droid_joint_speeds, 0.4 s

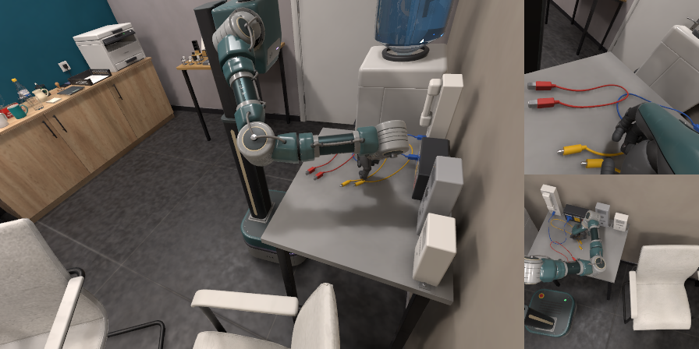R joints 31 47 -34 83 92 -94 -82, 448 -241 52, -13 -3 -99, -23 97 0, 13, tips 18 27 107, 17 67 108, 7 43 75, -9 40 66, -21 39 60. Torso joints 749. Base. Camera 473 -906 624, -38 67 -64, 92 36 -17

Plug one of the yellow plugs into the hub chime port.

[0.28, -0.14, -0.40, -0.18, -0.10, -0.41, -0.78, 0.87, 0.000, 0.000, 0.000, 0.000, 0.000, 0.000, 0.000, 0.000, 0.000, 0.000, 0.000, 0.000, 0.000, 0.000, 0.000, 0.000, 0.000, 0.000, 0.000]
